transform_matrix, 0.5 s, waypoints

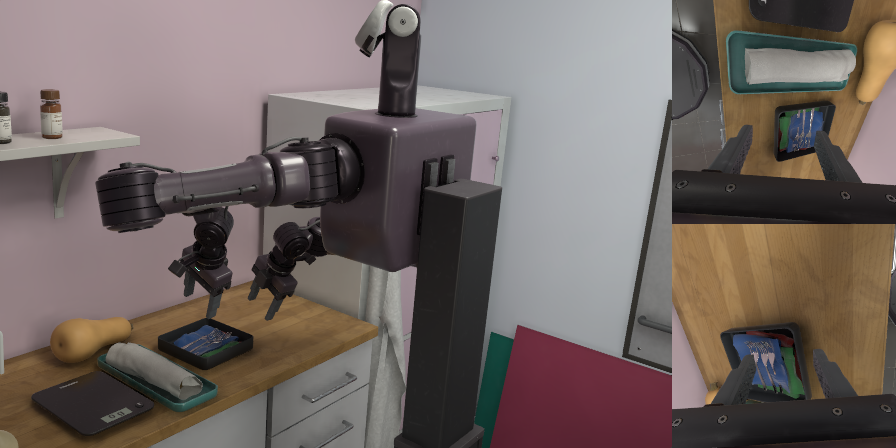R 441 -46 1010, 42 0 -91, -90 7 -42, 62. L 391 191 1100, 38 -16 -91, 93 2 38, 67. Base. Camera -739 1156 1708, 60 -75 -27, -77 -64 6
right matrix: -0.064 -0.905 0.421 0.441 -0.997 0.073 0.005 -0.046 -0.035 -0.420 -0.907 1.010; gripper: 0.062
left matrix: 0.042 0.926 0.376 0.391 0.987 0.020 -0.159 0.191 -0.155 0.378 -0.913 1.100; gripper: 0.067
base: 0.000 0.000 0.000

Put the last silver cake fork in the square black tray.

right matrix: -0.066 -0.903 0.424 0.423 -0.997 0.076 0.005 -0.087 -0.037 -0.423 -0.905 1.024; gripper: 0.070
left matrix: 0.041 0.926 0.375 0.380 0.987 0.020 -0.159 0.202 -0.155 0.377 -0.913 1.111; gripper: 0.073
